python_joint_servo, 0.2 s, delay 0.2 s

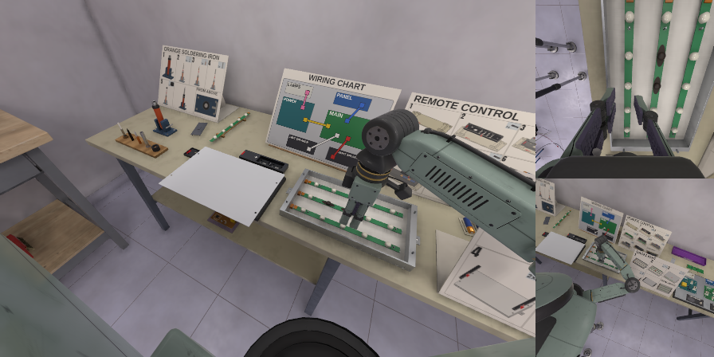R joints 62 99 -76 123 105 -98 -28, 617 4 80, 0 -1 -100, 100 1 0, 30. Torso joints 594. Base. Camera 230 40 527, 63 34 -70, 48 -88 0
arm.servo_j([1.078, 1.719, -1.324, 2.143, 1.828, -1.702, -0.482])
arm.gripper.move(0.030)
torso.move(0.594)
base.move(0.000, 0.000, 0.000)

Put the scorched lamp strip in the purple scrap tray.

arm.servo_j([1.081, 1.720, -1.321, 2.146, 1.829, -1.702, -0.480])
base.move(0.063, 0.006, 0.000)
